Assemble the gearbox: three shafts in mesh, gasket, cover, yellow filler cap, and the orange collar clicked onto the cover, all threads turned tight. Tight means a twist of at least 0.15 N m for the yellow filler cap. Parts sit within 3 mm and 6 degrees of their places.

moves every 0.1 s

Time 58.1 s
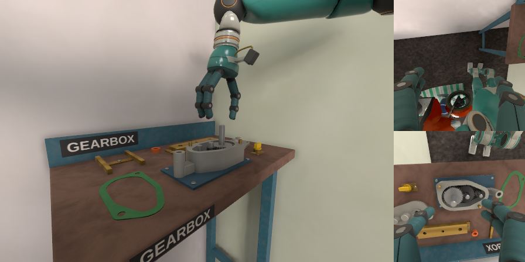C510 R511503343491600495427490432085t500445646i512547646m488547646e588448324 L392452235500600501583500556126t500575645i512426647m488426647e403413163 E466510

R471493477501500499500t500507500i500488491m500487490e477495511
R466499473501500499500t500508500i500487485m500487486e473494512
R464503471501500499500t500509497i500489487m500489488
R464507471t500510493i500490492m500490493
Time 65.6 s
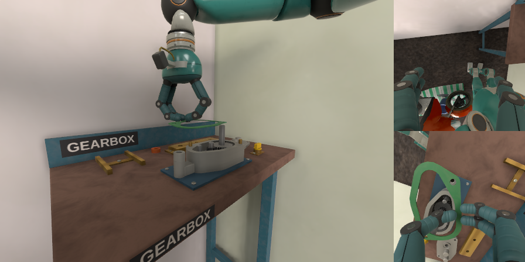C510 R492509338502600499411502545005t500487629i512509630m488509631e565446332 L392452234500600501583499556126t500575645i512426647m488426647e403413163 E466510

R529503533500528499500
R521507523500521499500
R513510514500513499500
R506513506501506500500
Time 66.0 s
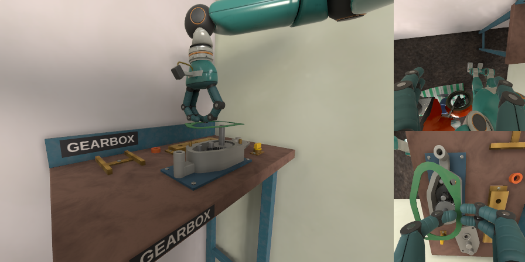C510 R502511348503600498430504571005t500487629i512509630m488509631e572448331 L392452234500600501583500556126t500575645i512426647m488426647e403413163 E466510

R502515502501502500500
R500515500
R499512500
hold
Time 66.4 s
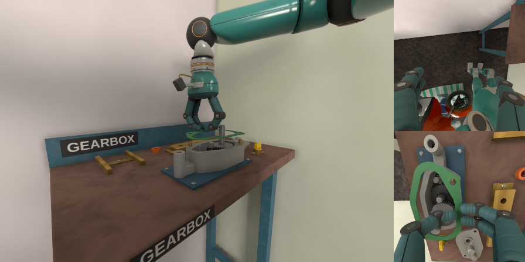C510 R502517349503600498432503573005t500487629i512509630m488509631e572450331 L392452235500600501583500556126t500575645i512426647m488426647e403413163 E466510

R500502499
hold
R500500500
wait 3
R500501500
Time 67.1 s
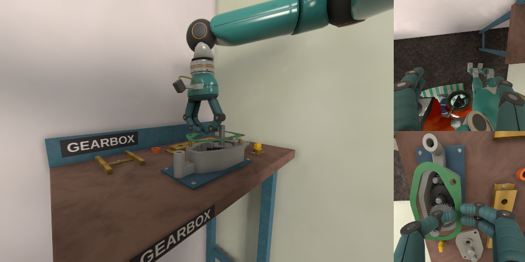C510 R502518349503600498431503573005t500487629i512509630m488509631e572450331 L392452234500600501583500556126t500575645i512426647m488426647e403413163 E466510

R500502500500499501500
R500504500
R500504500
R500505499
